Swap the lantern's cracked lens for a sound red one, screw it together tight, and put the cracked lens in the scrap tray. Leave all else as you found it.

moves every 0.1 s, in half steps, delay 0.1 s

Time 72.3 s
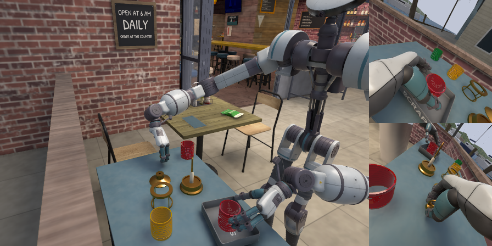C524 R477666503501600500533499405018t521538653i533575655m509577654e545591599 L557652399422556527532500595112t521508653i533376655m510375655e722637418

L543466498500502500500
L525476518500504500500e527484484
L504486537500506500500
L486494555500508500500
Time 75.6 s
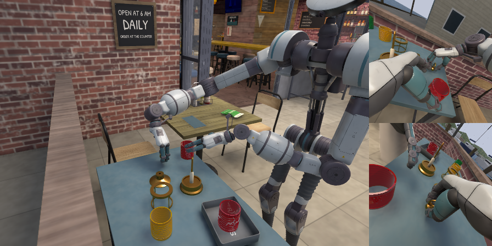C524 R477665503500600500533500405018t521538653i533575655m509577654e545591599 L522649511440555558569500572111t522507653i533377655m510376655e677650459

L467532531t500496500i500504500m500505500
L463534536t500496500i500504500m500505500e470496535
L465534535t500495500i500504500m500505500e464492517
L473524525i500504500m500505500e467492499
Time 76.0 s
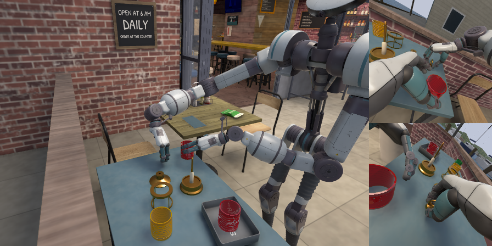C524 R477666503500600500533500405018t521538653i533575655m509577654e545591599 L516655517440555558569500572100t522502653i533382655m509382655e672649464

L483514515t500496500i500504500m500505500e476494491
L494508506t500496500i500504500m500505500e489496493
Lt500496500i500504500m500505500e495498496
Lt500496500i500504500m500505500
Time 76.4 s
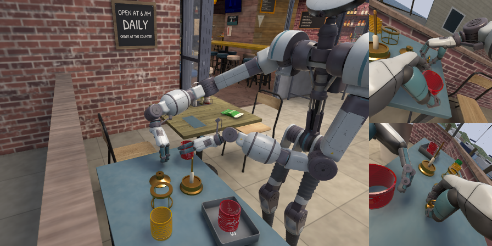C524 R477665503500600500533500405018t521538653i533575655m509577654e545591599 L512659521440555558569500572087t522496653i533388655m509389655e667648463

Lt500496500i500504500m500505500
Lt500496500i500504500m500505500
Lt500496500i500504500m500505500
Lt500496500i500504500m500505500
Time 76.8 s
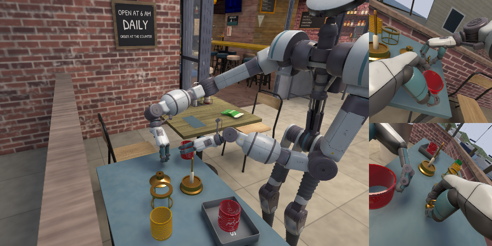C524 R477665503500600500533500405018t521538653i533575655m509577654e545591599 L512659521440555558569500572077t522491653i533393655m509395655e667648463

Rt501512497 Lt500501500i500504500m499500500
Li500504500m500499500
Li500504500
Lt500498500i501500500m500501500
Lt500492500i500501500m500504499
